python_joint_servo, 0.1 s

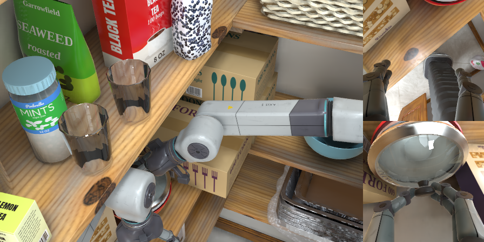R joints 72 1 -92 54 -103 29 98, 619 226 1071, 43 61 -67, -75 65 11, 29, tips 0 -23 145, 12 23 146, -12 22 146. L joints 27 52 -36 110 -122 98 -52, 406 259 1040, 0 0 -100, 0 -100 0, 126, tips 0 75 145, 12 -74 147, -12 -74 147. Torso joints 457. Camera -56 301 1877, 69 -21 -70, -33 -94 -4
right.servo_j([1.253, 0.020, -1.612, 0.939, -1.801, 0.501, 1.707])
right.gripper.move(0.029)
right.move_thumb(0.000, -0.023, 0.145)
right.move_index(0.012, 0.023, 0.146)
right.move_middle(-0.012, 0.022, 0.146)
left.servo_j([0.470, 0.914, -0.628, 1.920, -2.135, 1.711, -0.909])
left.gripper.move(0.126)
left.move_thumb(0.000, 0.075, 0.145)
left.move_index(0.012, -0.074, 0.147)
left.move_middle(-0.012, -0.074, 0.147)
torso.move(0.457)

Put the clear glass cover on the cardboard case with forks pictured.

right.servo_j([1.290, 0.039, -1.605, 0.986, -1.810, 0.535, 1.746])
right.gripper.move(0.011)
right.move_thumb(0.000, -0.004, 0.138)
right.move_index(0.012, 0.008, 0.142)
right.move_middle(-0.012, 0.006, 0.141)
